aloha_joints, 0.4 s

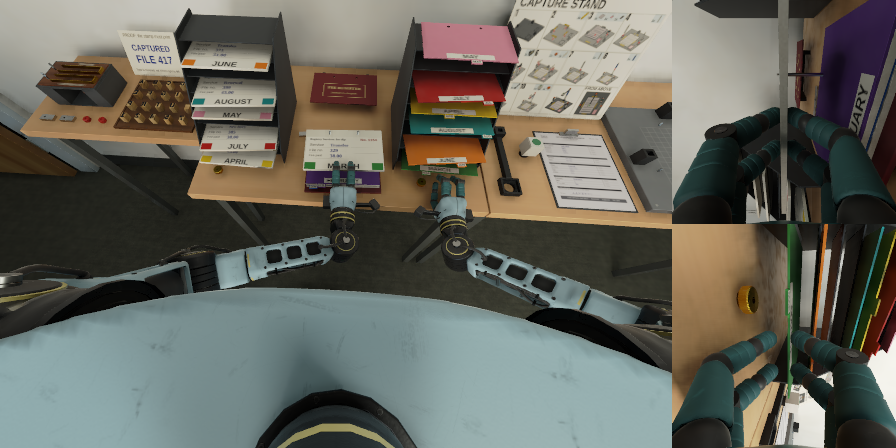R joints 8 57 -60 106 -60 -54 118, 494 -276 48, 98 -6 -20, 20 -1 98, 12, tips 19 -14 131, 19 14 131, -19 14 131, -19 -14 131. L joints 21 14 -77 87 -69 -74 100, 499 8 89, 100 4 -1, -1 1 -100, 0, tips 19 8 130, 19 -8 130, -19 -8 130, -19 8 130. Torso joints 699. Base. Head 4 67. Camera 111 2 614, 39 3 -92, 6 -100 0
[0.361, 0.241, -1.337, 1.517, -1.202, -1.284, 1.751, 0.00, 0.019, 0.008, 0.130, 0.019, -0.008, 0.130, -0.019, -0.008, 0.130, -0.019, 0.008, 0.130, 0.131, 0.997, -1.056, 1.852, -1.047, -0.941, 2.052, 0.11, 0.019, -0.014, 0.131, 0.019, 0.014, 0.131, -0.019, 0.014, 0.131, -0.019, -0.014, 0.131, 0.699, 0.000, 0.000, 0.000, 0.063, 1.166]

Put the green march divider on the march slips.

[0.357, 0.242, -1.330, 1.524, -1.180, -1.276, 1.737, 0.00, 0.019, -0.004, 0.125, 0.019, 0.020, 0.110, -0.019, 0.018, 0.112, -0.019, -0.010, 0.122, 0.144, 0.987, -1.051, 1.836, -1.039, -0.927, 2.048, 0.11, 0.019, -0.014, 0.131, 0.019, 0.014, 0.131, -0.019, 0.014, 0.131, -0.019, -0.014, 0.131, 0.699, 0.000, 0.000, 0.000, 0.063, 1.166]
